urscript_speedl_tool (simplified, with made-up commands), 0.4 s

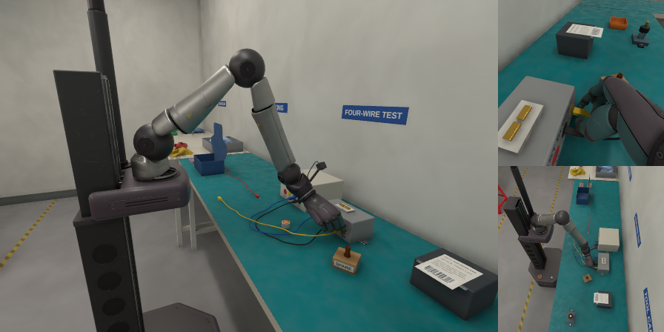R 291 401 697, 52 84 19, 34 0 -94, 5, tips 9 36 122, 15 67 126, 7 45 63, -10 43 57, -22 41 52. Base. Camera 444, 0 27 96, 100 -1 0

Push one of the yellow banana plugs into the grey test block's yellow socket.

speedl(in_tool([-0.042, 0.013, -0.026, -0.03, 0.01, 0.04]), a=5)
rq_move(229)
set_thumb([0.009, -0.009, 0.003])
set_index([0.000, -0.003, -0.002])
set_middle([0.000, -0.001, 0.017])
set_ring([0.000, -0.007, 0.013])
set_little([0.002, -0.002, 0.010])
set_base([-0.001, 0.000, -0.002])
